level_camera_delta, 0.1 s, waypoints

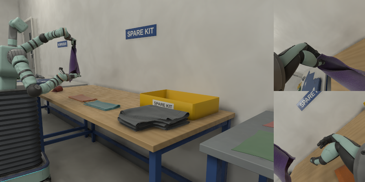R -556 143 1798, -17 2 99, 99 -1 17, 44, tips 12 11 104, 18 68 105, 4 68 105. L -621 -116 2019, -2 91 41, -38 37 -85, 0, tips 13 -33 105, 18 -42 106, 2 -40 105. Base. Camera 349, 0 16 99, 100 0 0

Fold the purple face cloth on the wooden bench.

R488501541508505502501t500500500i500499500m500500500 L500500500500501500500t503470484i497521489m502509495 B500500499
